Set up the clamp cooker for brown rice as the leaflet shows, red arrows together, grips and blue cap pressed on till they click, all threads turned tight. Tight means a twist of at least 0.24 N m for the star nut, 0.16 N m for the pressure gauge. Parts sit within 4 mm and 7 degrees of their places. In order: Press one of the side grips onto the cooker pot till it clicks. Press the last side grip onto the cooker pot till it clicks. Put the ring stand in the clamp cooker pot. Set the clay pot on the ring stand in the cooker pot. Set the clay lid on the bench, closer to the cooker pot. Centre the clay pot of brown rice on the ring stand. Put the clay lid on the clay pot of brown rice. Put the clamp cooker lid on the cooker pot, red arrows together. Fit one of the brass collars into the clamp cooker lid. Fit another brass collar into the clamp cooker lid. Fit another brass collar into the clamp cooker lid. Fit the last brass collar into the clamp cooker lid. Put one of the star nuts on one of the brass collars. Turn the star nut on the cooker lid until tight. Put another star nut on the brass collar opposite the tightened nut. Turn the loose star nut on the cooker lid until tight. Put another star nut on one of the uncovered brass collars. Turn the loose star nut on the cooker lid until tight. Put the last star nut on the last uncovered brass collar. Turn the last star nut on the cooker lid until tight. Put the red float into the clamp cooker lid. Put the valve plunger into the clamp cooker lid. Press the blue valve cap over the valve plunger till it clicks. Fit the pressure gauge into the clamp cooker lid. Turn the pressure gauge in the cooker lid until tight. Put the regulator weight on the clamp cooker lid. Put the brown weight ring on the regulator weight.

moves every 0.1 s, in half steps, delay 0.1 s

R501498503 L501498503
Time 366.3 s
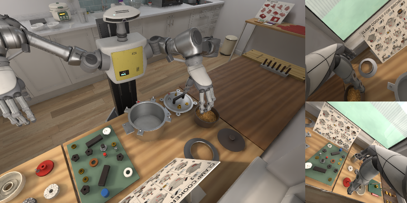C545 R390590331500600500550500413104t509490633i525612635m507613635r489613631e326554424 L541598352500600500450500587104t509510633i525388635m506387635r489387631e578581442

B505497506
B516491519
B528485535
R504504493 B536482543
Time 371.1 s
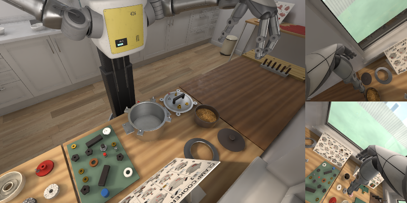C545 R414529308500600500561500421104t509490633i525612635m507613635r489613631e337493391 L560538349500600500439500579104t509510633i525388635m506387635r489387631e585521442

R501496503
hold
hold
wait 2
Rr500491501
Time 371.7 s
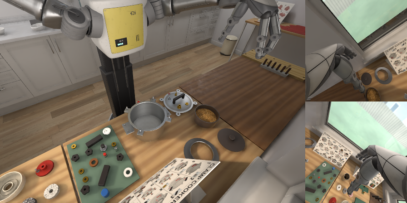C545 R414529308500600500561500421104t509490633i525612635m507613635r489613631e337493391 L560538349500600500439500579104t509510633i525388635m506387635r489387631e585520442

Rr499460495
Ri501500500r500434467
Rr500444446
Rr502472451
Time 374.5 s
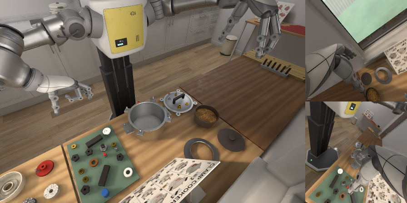C545 R423593342501600500574499567104t509490633i526612635m507613635r489544572e333562364 L560537349500600500439500579104t509510633i525388635m506387635r489387631e585520442

hold
hold
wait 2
R500496504
R501494507
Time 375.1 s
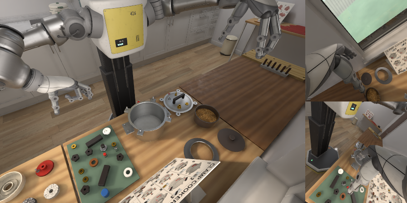C545 R422594342500600500574500567104t509490633i526612635m507613635r489544572e333562365 L560538349500600500439500579104t509510633i525388635m506387635r489387631e585520442

hold
R500498504
hold
Rt500502501i500499500
R501506503t501505501i500496501m500496500
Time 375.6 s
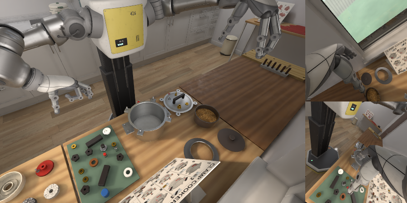C545 R422593343500600500574500567104t509490633i526612635m507613635r489544572e333562365 L560538349500600500439500579104t509510633i525388635m506387635r489387631e585520442

R501516503i500495501m500495500
R500542504i500497500m500495500
R500570504t500501500
R501592503498500499500
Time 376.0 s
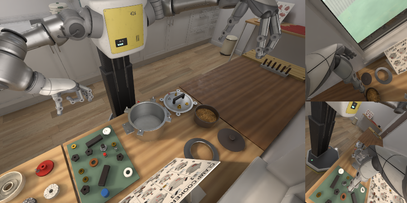C545 R422600343500600501574500567096t509495634i526607636m506608635r489544572e333566366 L560538349500600500439500579104t509510633i525388635m506387635r489387631e585520442

R499600502
R499604502t499500500i500498501m500498500r500500499
R499604502t499509501i499493501m500494500r500500497
R501604503t499500500i500499500m501500500r500499500
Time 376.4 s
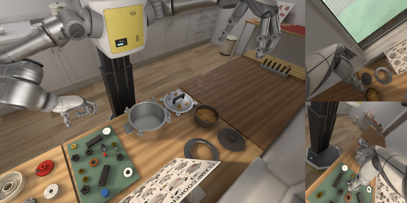C545 R422621343500600501574499567095t509495634i526607636m506606635r489544571e333578370 L560538349500600500439500579104t509510633i525388635m506387635r489387631e585520442

R500604504t500499499i500502499m500502500r500500501
R500602504m500504500
R499596502
R501578503
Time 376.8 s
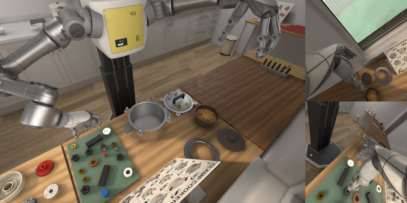C545 R422643343500600501574499567095t510496634i526607635m507607635r489543571e336589373 L560538349500600500439500579104t509510633i525388635m506387635r489387631e585520442

R501556503
R501532503
hold
hold
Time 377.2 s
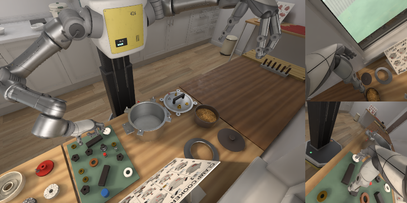C545 R423654343500600500574500567096t510495634i526607635m507607635r489544572e337593375 L560538349500600500439500579104t509510633i525388635m506387635r489387631e585520442

R498498504
hold
L500498504
L501496507
